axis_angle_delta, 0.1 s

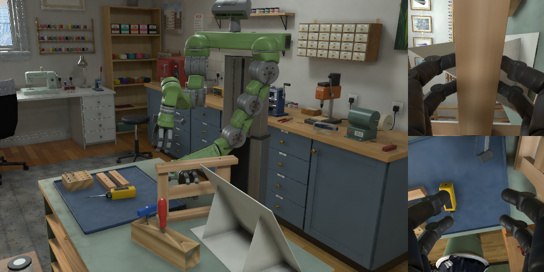R 579 -17 264, 17 -11 -98, 56 83 0, 59, tips 18 -38 147, 18 38 146, -18 38 147, -18 -38 146. L 584 160 123, 61 79 1, 1 0 -100, 42, tips 17 32 144, 18 -27 144, -18 -27 144, -18 31 144. Base. Camera 1688 1002 747, -78 -56 -28, -58 81 2

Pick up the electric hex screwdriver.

right position: 1.9 -4.3 -3.2; rotation: -0.89 -0.43 -0.17 0.2; gripper: 6.0; thumb: 0.0 0.0 0.0; index: 0.0 0.0 0.0; middle: 0.0 0.0 0.0; ring: 0.0 0.0 0.0
left position: -0.1 0.1 -0.3; rotation: 0.73 0.64 0.24 0.2; gripper: 2.8; thumb: 0.1 -4.9 -2.6; index: 0.4 5.8 -4.2; middle: 0.4 5.7 -4.4; ring: 0.4 -6.3 -4.4
